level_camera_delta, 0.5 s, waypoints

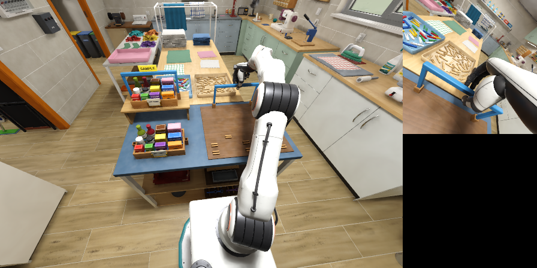R 250 492 868, -2 99 13, -10 -13 99, 29, tips 22 40 176, 34 90 178, 9 92 177, -14 57 93, -30 56 84. Base. Camera 686, 0 76 65, 100 0 0

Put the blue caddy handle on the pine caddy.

R500500500500500500492t500505501i500496501m500494501r500500501l500500501 B500500500
